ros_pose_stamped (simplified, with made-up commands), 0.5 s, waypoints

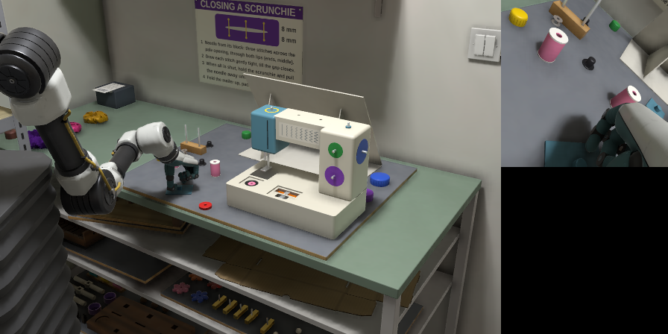R 533 -309 822, 0 0 -100, 90 -43 0, 14, tips 18 27 106, 17 68 108, 6 43 74, -9 41 66, -21 39 59. Base. Camera -916 -668 1570, 90 10 -42, 9 -100 -2
pose: {position: {x: 0.5330, y: -0.3092, z: 0.8220}, orientation: {x: 0.844, y: 0.536, z: -0.002, w: 0.000}}
gripper: {position: 0.0138}
thumb: {thumb_x: 0.0175, thumb_y: 0.0268, thumb_z: 0.1060}
index: {index_x: 0.0175, index_y: 0.0679, index_z: 0.1075}
middle: {middle_x: 0.0064, middle_y: 0.0432, middle_z: 0.0742}
ring: {ring_x: -0.0094, ring_y: 0.0408, ring_z: 0.0656}
little: {little_x: -0.0210, little_y: 0.0394, little_z: 0.0592}
base: {forward: 0.0000, left: 0.0000, turn_left: 0.000}

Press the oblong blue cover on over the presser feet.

pose: {position: {x: 0.5332, y: -0.3092, z: 0.8133}, orientation: {x: 0.845, y: 0.536, z: -0.001, w: 0.001}}
gripper: {position: 0.0093}
thumb: {thumb_x: 0.0175, thumb_y: 0.0318, thumb_z: 0.1060}
index: {index_x: 0.0175, index_y: 0.0629, index_z: 0.1075}
middle: {middle_x: 0.0064, middle_y: 0.0432, middle_z: 0.0743}
ring: {ring_x: -0.0095, ring_y: 0.0408, ring_z: 0.0652}
little: {little_x: -0.0208, little_y: 0.0395, little_z: 0.0588}
